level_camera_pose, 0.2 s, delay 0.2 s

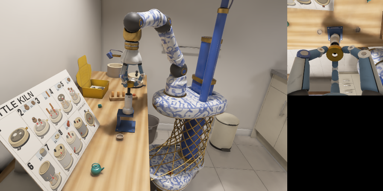R -39 289 791, 0 100 -1, 54 0 84, 40, tips 0 -30 146, 25 14 146, -22 13 146. Base. Camera 1368, 3 40 92, 100 -8 0
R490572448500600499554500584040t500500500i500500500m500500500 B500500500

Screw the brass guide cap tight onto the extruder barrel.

R490581448500600499554501584025t500514495i483490493m516490493
